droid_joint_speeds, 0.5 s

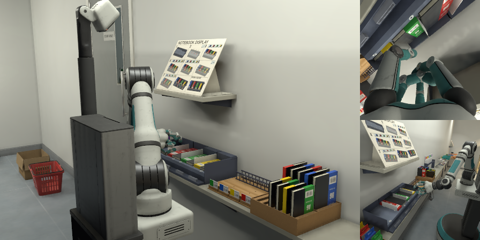R joints -68 27 107 -90 54 133, 480 503 166, 91 9 -40, 41 -4 91, 41, tips 0 -24 146, -15 4 116, 18 25 146, -18 25 146, 20 7 90. Torso joints 559. Base. Camera -491 -1039 637, 53 82 -19, 84 -55 -2

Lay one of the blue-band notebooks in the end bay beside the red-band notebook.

[0.00, 0.01, -0.01, 0.00, 0.00, 0.00, 0.74, 0.000, 0.000, 0.000, 0.000, 0.000, 0.000, 0.000, 0.000, 0.000, 0.000, 0.000, 0.000, 0.000, 0.000, 0.000, 0.000, 0.068, -0.285, 0.000]
